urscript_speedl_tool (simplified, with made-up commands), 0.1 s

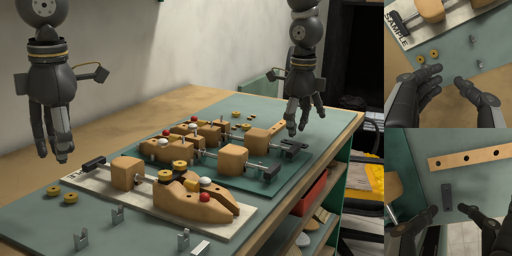R 263 364 1008, 0 100 0, 61 0 79, 34, tips 0 -27 145, 23 103 129, 0 25 147, -23 103 129. L -220 281 664, 0 100 0, 49 0 -87, 20, tips 0 19 145, 23 -18 147, 0 -18 147, -23 -18 147. Base. Camera 1320, 0 34 94, 100 -1 0

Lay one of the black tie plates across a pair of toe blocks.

right: speedl(in_tool([0.004, -0.008, 0.004, 0.00, 0.00, 0.00]), a=5)
right: rq_move(185)
right: set_thumb([0.000, 0.000, 0.000])
right: set_index([0.000, 0.000, 0.000])
right: set_middle([0.000, 0.000, 0.000])
right: set_ring([0.000, 0.000, 0.000])
left: speedl(in_tool([0.000, 0.000, 0.000, 0.00, 0.00, 0.00]), a=5)
left: rq_move(216)
left: set_thumb([0.000, 0.000, 0.000])
left: set_index([0.000, 0.000, 0.000])
left: set_middle([0.000, 0.000, 0.000])
left: set_ring([0.000, 0.000, 0.000])
set_base([0.000, 0.000, 0.00])
